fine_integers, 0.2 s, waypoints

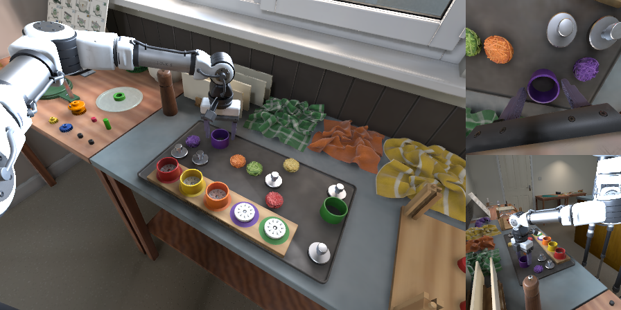R 764 -40 42, -1 0 -100, -42 91 0, 70. Base. Camera 247 -352 568, 62 32 -72, 49 -87 4
76450,-4033,4161,6764,-30634,-53,7005,0,0,0

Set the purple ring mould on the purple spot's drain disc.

76422,-3944,3931,6771,-30634,-53,5635,-14,25,2
